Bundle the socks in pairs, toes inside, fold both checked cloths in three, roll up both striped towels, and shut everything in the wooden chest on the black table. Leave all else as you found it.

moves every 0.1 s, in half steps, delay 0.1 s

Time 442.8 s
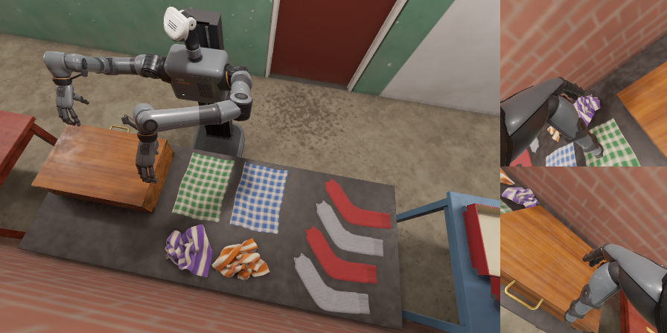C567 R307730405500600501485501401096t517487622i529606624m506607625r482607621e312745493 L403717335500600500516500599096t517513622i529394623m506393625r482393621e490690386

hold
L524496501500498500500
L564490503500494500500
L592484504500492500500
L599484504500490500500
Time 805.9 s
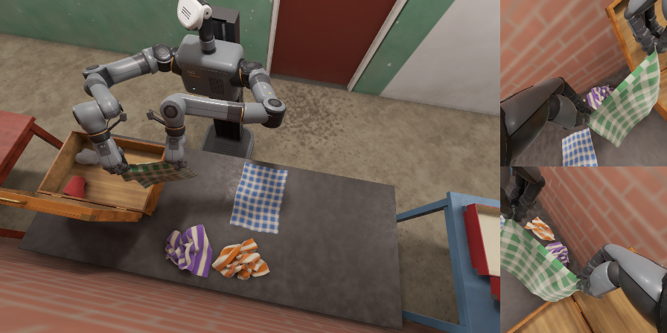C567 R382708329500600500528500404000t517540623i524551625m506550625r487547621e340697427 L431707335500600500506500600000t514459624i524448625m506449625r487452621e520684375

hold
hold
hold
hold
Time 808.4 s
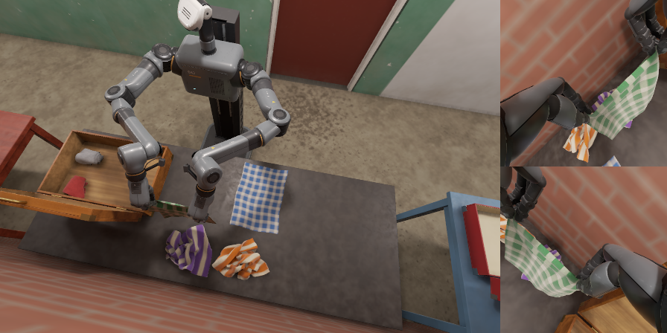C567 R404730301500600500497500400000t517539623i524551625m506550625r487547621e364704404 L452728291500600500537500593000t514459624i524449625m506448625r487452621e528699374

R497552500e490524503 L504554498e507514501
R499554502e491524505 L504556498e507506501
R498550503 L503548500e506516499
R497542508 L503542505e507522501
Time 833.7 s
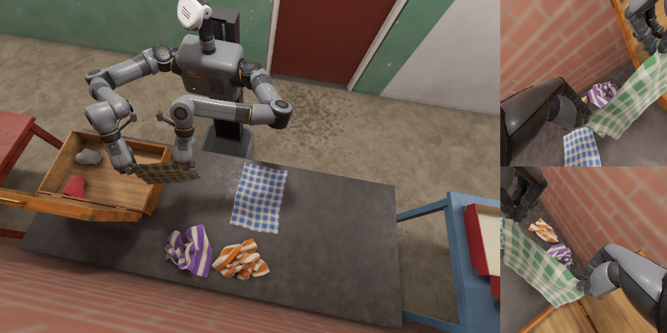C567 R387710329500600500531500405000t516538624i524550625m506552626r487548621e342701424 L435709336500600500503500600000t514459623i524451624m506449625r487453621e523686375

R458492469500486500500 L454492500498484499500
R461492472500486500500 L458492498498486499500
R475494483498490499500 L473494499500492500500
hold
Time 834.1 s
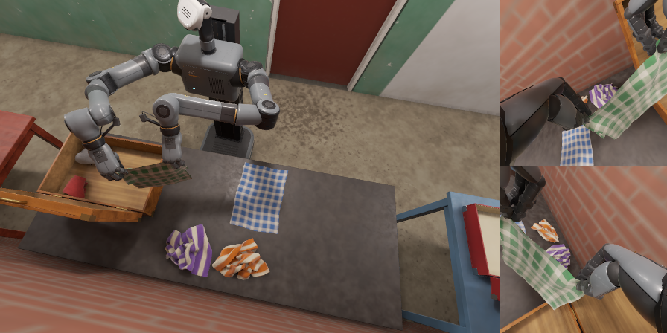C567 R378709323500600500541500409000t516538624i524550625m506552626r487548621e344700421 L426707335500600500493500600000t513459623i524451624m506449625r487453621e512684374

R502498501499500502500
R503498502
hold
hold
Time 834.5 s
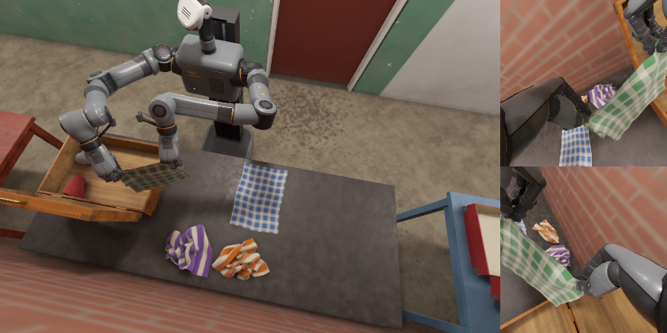C567 R379708323500600499542500409000t516538624i524550625m506552626r487548621e344700421 L426707336500600500492500600000t513459623i524451624m506449625r487453621e512684374

R497500500
R497500500
hold
hold
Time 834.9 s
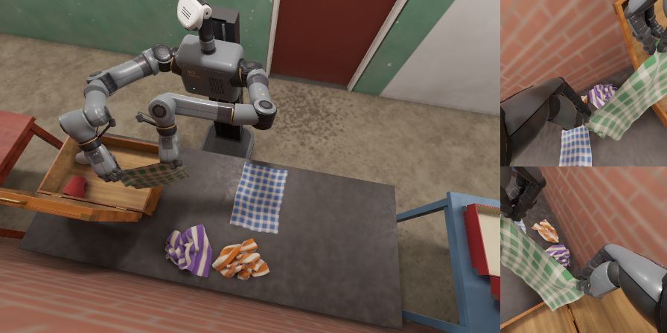C567 R378708323500600500542500409000t516538624i524550625m506552626r487548621e344700421 L426707335500600500492500600000t513459623i524451624m506449625r487453621e512684374

hold
hold
hold
hold
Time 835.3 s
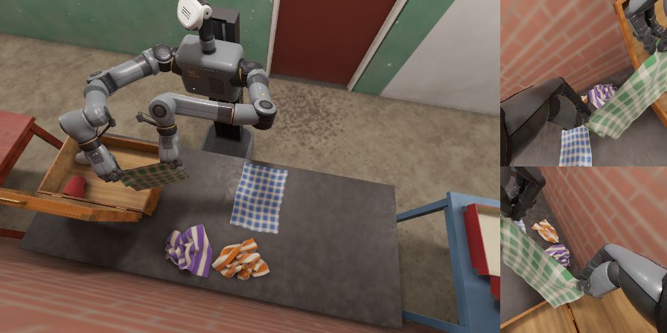C567 R378708323500600500541500409000t516538624i524550625m506552626r487548621e344700421 L426707335500600500492500600000t513459623i524451624m506449625r487453621e512684374

B502500494
B506500481
B511500463
R493502499 L494502498 B515499448
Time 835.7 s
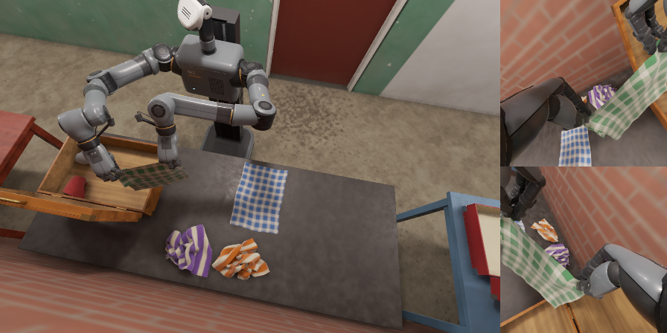C567 R373708324499600499538500408000t516538624i524550625m506552626r487548621e341700424 L422707335500600500496500600000t513459623i524451624m506449625r487453621e506684369

L490502500 B518499438
B521499431
R498500503 B522499430
B522499429
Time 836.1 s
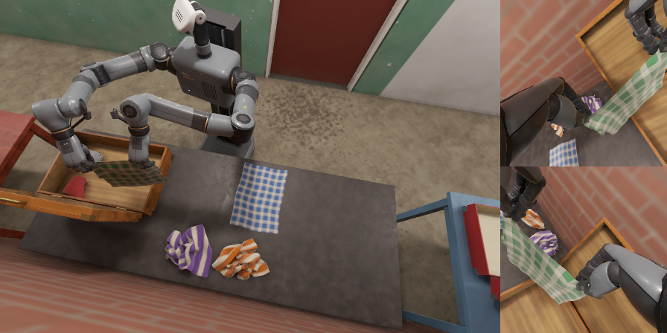C567 R342709335500600500521500402000t516538624i524550625m506552626r487548621e330700440 L392707337500600500514500599000t513459623i524451624m506448625r487453621e481684353

Lt510460476 B520499434
B517499443
R502498501 B513499456
L504498501 B509499472
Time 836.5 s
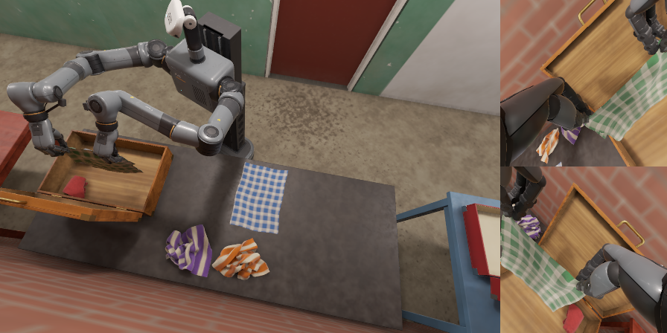C567 R315709351500600500502500400000t516538624i524550625m506552626r487548621e323700456 L364707343500600500532500595000t513459623i524451624m506448625r487453621e457684344

R507496498 B504500489
R509498495 L508498496
R508498496
hold
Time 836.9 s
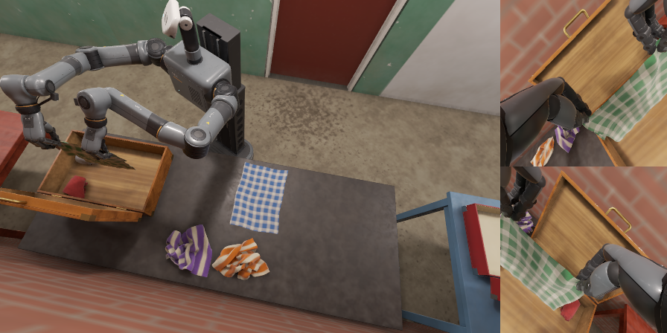C567 R311709354500600500499500400000t516538624i524550625m506552626r487548621e322700457 L360707345500600500536500593000t513459623i524451624m506448625r487453621e454684343

hold
hold
hold
hold
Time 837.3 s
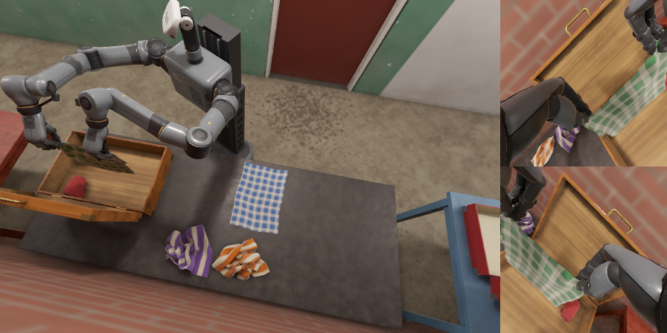C567 R311709354500600500499500400000t516538624i524550625m506552626r487548621e322700457 L360707345500600500535500594000t513459623i524451624m506448625r487453621e454684343

hold
hold
hold
hold
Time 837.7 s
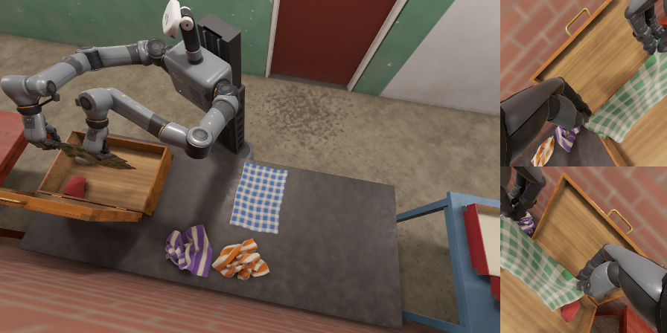C567 R311708354500600500499500400000t516538624i524550625m506552626r487548621e322700457 L360707345500600500535500594000t513459623i524451624m506448625r487453621e454684343

hold
hold
hold
hold
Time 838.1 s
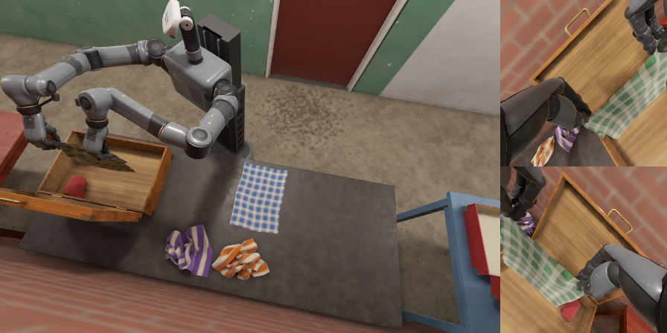C567 R311708354500600500499500400000t516538624i524550625m506552626r487548621e322700457 L360707345500600500536500593000t513459623i524451624m506448625r487453621e454684343

hold
hold
hold
hold
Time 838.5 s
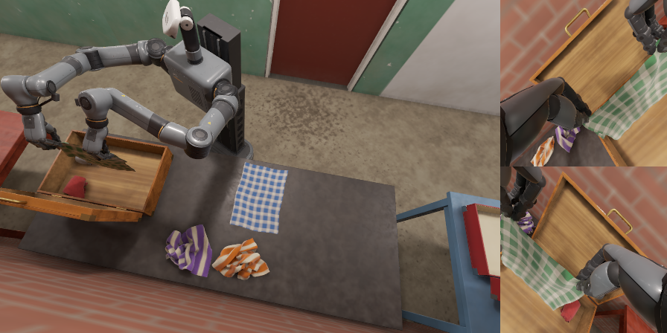C567 R311708354500600500499500400000t516538624i524550625m506552626r487548621e322700457 L360707345500600500536500593000t513459623i524451624m506448625r487453621e454684343

hold
hold
hold
hold
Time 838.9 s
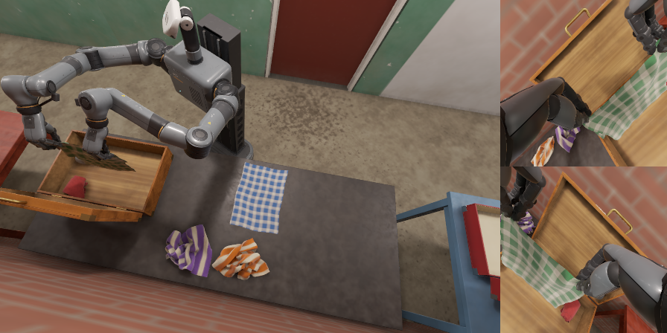C567 R311708354500600500499500400000t516538624i524550625m506552626r487548621e322700457 L360707345500600500536500593000t513459623i524451624m506448625r487453621e454684343

hold
hold
hold
R502526501 L502526501
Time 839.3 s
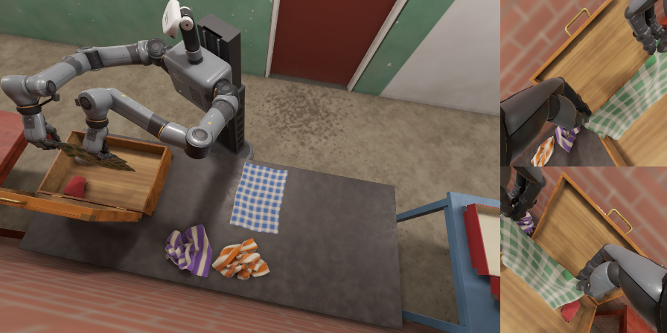C567 R311708354500600500499500400000t516538624i524550625m506552626r487548621e322700457 L360707345500600500536500593000t513459623i524451624m506448625r487453621e454684343

R500552503 L500552503
R500564503 L500564503
R499560502 L500562503
R500560503 L502562504
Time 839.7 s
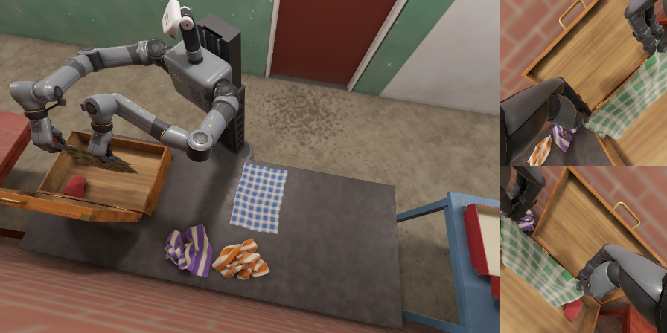C567 R312719354500600500499500400000t516538624i524550625m506552626r487548621e321706461 L360718345500600500536500593000t513459623i524451624m506448625r487453621e455690341

R502562504 L502562504
R502562504 L502560504e504520495
R500562503 L502562504
R500562503e499522514 L500560503
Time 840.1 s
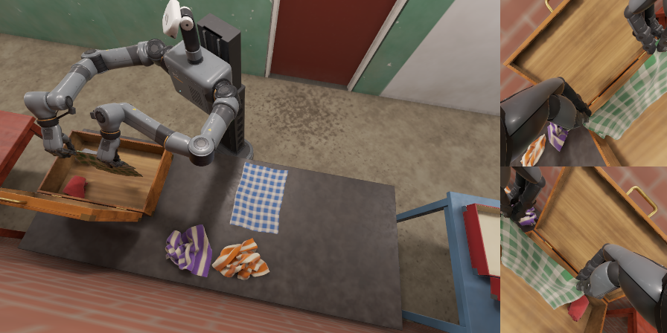C567 R312732355500600500499500400000t516538623i524550625m506552626r487548621e320712464 L360731346500600500536500593000t513459623i524451624m506448625r487453621e456695340

R502558504e499518514 L501560506
R502544504e499512514 L502544507
R502530507e498508512 L503528510
R503518510e500510510 L503518510
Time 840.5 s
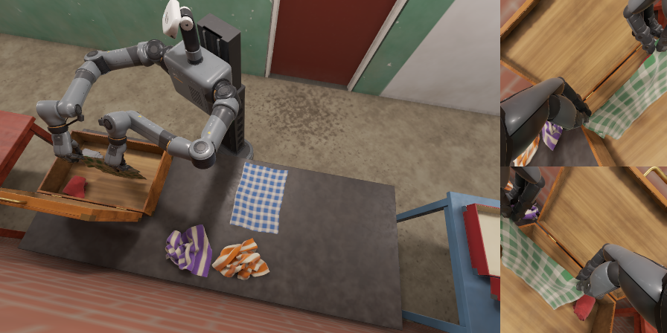C567 R312744356500600500499500400000t516538623i524550625m506552626r487548621e320715467 L360742347500600500536500593000t513459623i524451624m506448625r487453621e456700339

R501518511e500510513 L503518510
R503520510 L503520510
R501520511 L503522510
R503518515 L503520515
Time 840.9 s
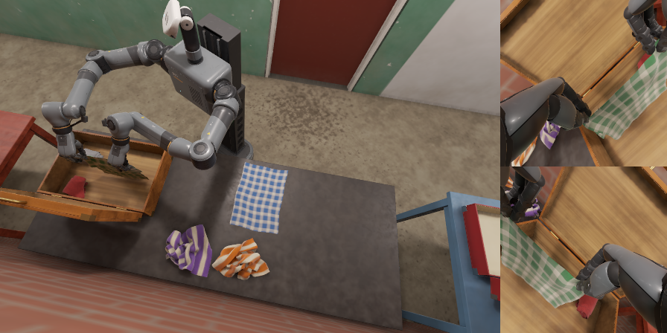C567 R312748358500600500499500400000t516538623i524550625m506552626r487548621e320717470 L361746349500600500536500593000t513459623i524451624m506448625r487453621e456701339

R504516521 L504518524
R504516527 L504516527
R504516527 L506516525
R504518527 L506516525
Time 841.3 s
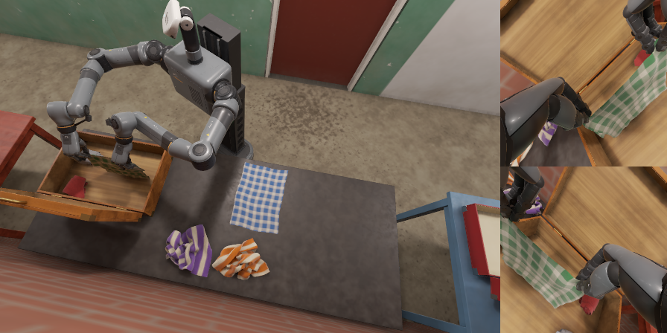C567 R313752363500600500499500400000t516538623i524550625m506552626r487548621e320718476 L362750354500600500536500593000t513459623i524451624m506448625r487453621e454703339

R506518525 L506516525
R506516525 L506518525
R506516525501500498500 L506518525
R503516525 L504516527
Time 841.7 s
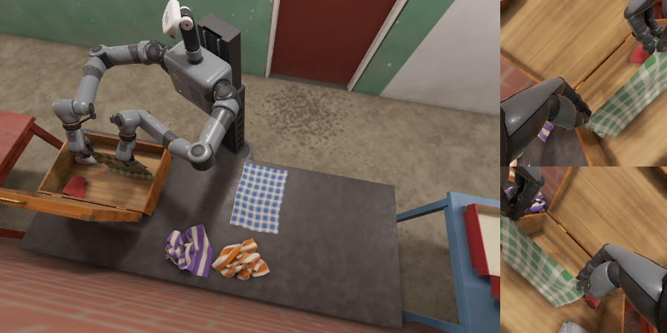C567 R314755368500600500499500400000t516538623i524550625m506552626r487548621e320719482 L363754359500600500536500593000t513459623i524451624m506448625r487453621e453706340

R504518524 L504516527
R504520524 L506520525
R506524525 L507524523
R506524525 L505524522e488504503
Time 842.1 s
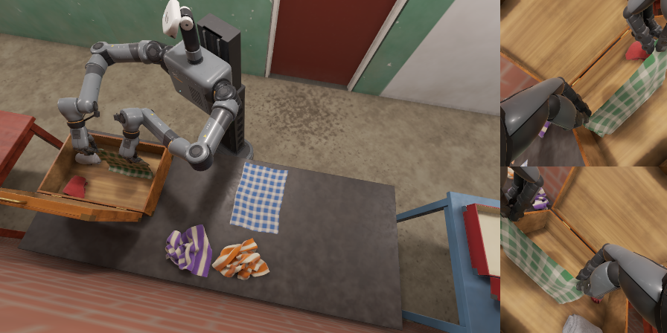C567 R315759373500600500499500400000t516538623i524550625m506552626r487548621e321719487 L364758365500600500536500593000t513459623i524451624m506448625r487453621e451708340

R504524524 L504524524
R504524524 L503522525
R504524524 L506524525
R504522524 L506524525
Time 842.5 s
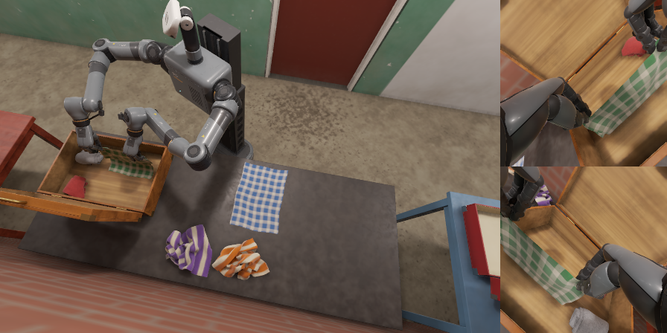C567 R316765379500600500499500400000t516538623i524550625m506552626r487548621e322719493 L365763370500600500536500593000t513459623i524451624m506448625r487453621e449710341

R504522524 L506524525
R505524522 L505524522
R504524524 L505524522
R504524524e505490522 L504524524
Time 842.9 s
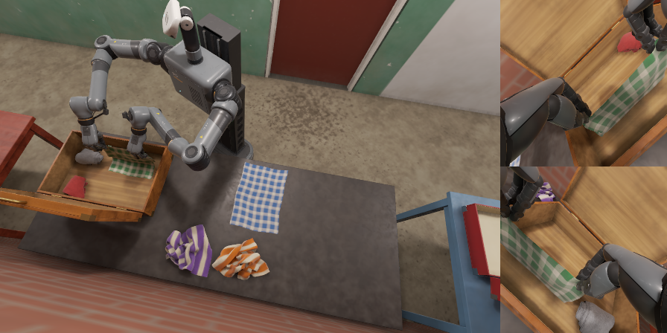C567 R317770384500600500499500400000t516538623i524550625m506552626r487548621e323719498 L366769375500600500536500593000t513459623i524451624m506448625r487453621e447713342

R504524524 L506524525
R504524524 L506522525
R506524525 L504522524
R504524524 L506524525
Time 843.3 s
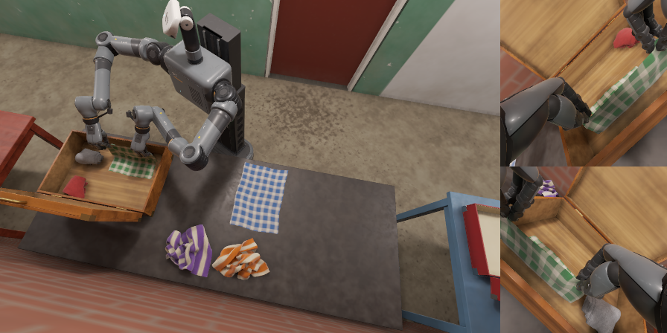C567 R318775389500600500499500400000t516538623i524550625m506552626r487548621e324717502 L367774380500600500535500593000t513459623i524451624m506448625r487453621e444716344

R504522521 L505524522
R503514512 L503514512
hold
hold
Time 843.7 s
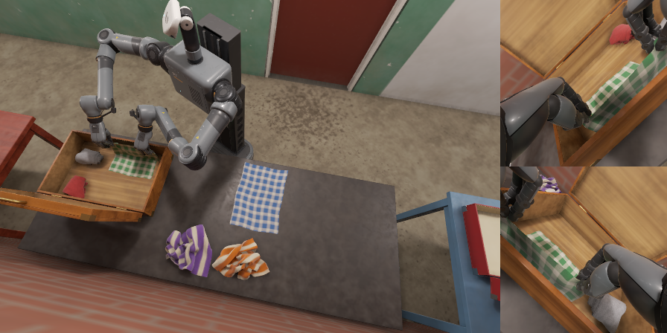C567 R319779393500600500499500400000t516538623i524550625m506552626r487548621e325716505 L367777384500600500536500593000t513459623i524451624m506448625r487453621e443718345

hold
hold
hold
R503498500
hold
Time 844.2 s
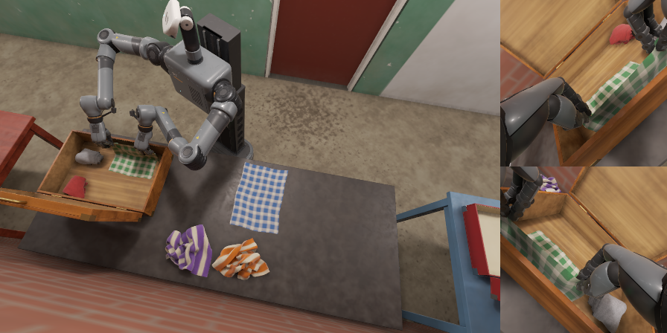C567 R319779393500600500499500400000t516538623i524550625m506552626r487548621e325716505 L367777384500600500536500593000t513459623i524451624m506448625r487453621e443718345

hold
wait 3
R500502497502500501500 L500502497501498498500
R499504494504500501500 L499504494504498498500
R498506493506500499500 L498506493506500499500
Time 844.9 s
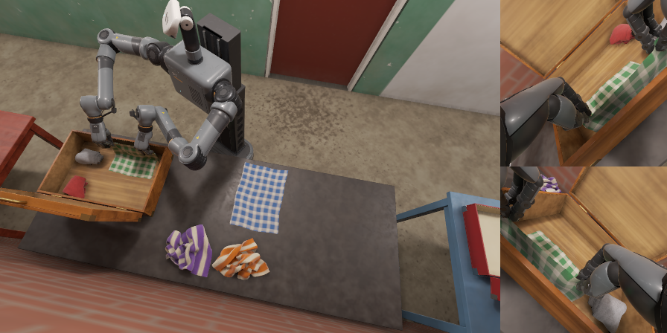C567 R319779392500600501499501400000t516538623i524550625m506552626r487548621e325717504 L367778383501600501535499594000t513459623i524451624m506448625r487453621e443719345

R498504493507500498500 L497506490506500499500
R499504494507500498500 L497506490506500499500
R498504493506500499500 L497506490507500501500e509496495
R496512489508500499500 L497510488508500499500
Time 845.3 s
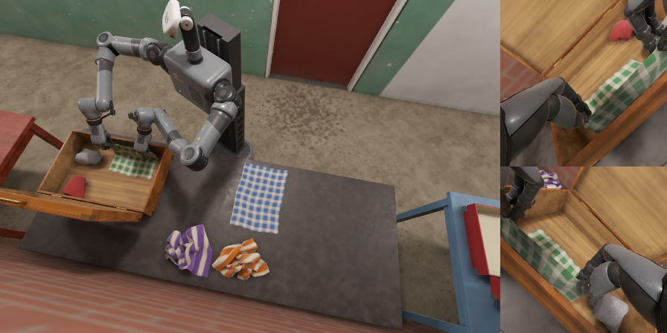C567 R318780391501600506499506400000t516538623i524550625m506552626r487548621e324719500 L367779382501600506535494594000t513459623i524451624m506448625r487453621e445719344

R495516483511500499500 L497514482511500499500
R496520479512500497500 L496520479512502497500
R496520479511500499500 L496520476512500497500
R497518482511500499500 L496520479512500497500
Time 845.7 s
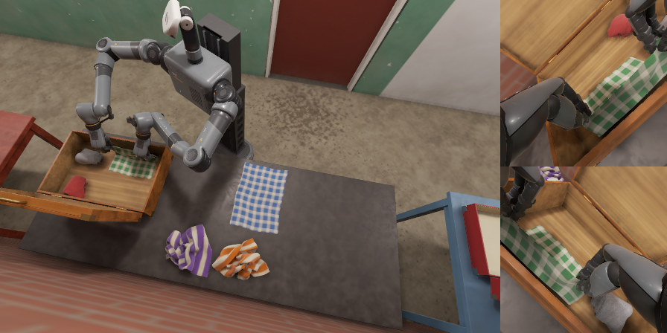C567 R317784388503599514500514401000t516538623i524550625m506552626r487548621e322723493 L366783378503599514535486593000t513458623i524451624m506448625r487453621e449720343

R497518482511502499500 L495518481512500497500
R497518482512500497500 L496518479511500499500
R497520482512500497500 L496520479511500499500
R496520479511500499500 L496520479512500497500
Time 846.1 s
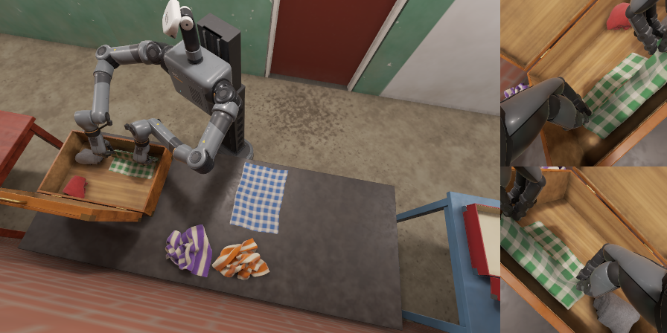C567 R316788384504597523500523403000t516538623i524550625m506552626r487548621e322727484 L365787374504597523534477591000t513458623i524451624m506448625r487453621e452722342

R495518481511500499500 L496518479512500497500
R497520482512500497500 L496520479511500499500
R497518482511500499500 L496518479513500500500
R497518482511500499500 L496518479514500498500
